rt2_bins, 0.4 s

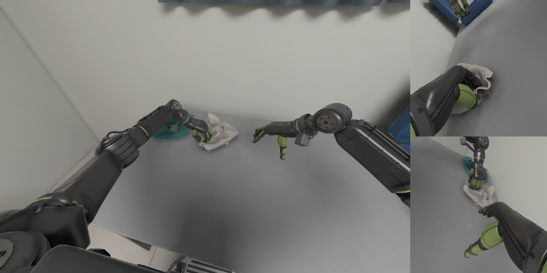R 514 -136 907, 0 1 -100, 57 82 1, 96, tips 15 -12 123, 20 102 125, 4 106 125, -13 107 122, -28 105 102. L 608 146 780, 2 -12 -99, -16 98 -12, 8, tips 16 -41 119, 21 -60 123, 4 -68 123, -13 -66 121, -28 -68 109. Base. Head 13 45. Camera 103 17 1338, 69 15 -71, 22 -98 0

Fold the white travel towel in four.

0 128 128 128 128 128 128 0 128 128 128 128 128 128 128 128 128 128 128 128 128 128 128 129 127 128 123 127 128 236 126 138 133 128 125 130 128 128 129 128 132 128 128 132 128 128 128 128 128 128
